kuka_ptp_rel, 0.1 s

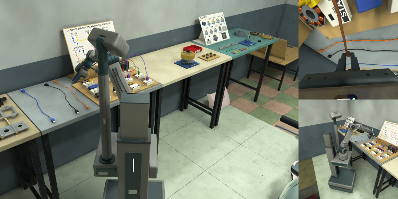R joints -56 27 -29 91 55 60 69, 472 436 932, -7 60 -80, -91 -37 -20, 12. Torso joints 346. Base. Camera -1247 -33 1808, 86 -2 -50, 0 -100 4

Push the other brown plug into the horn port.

PTP_REL {A1 0.15, A2 -2.79, A3 -0.61, A4 0.01, A5 -4.11, A6 0.67, A7 -3.99}
GRIP(0.1)
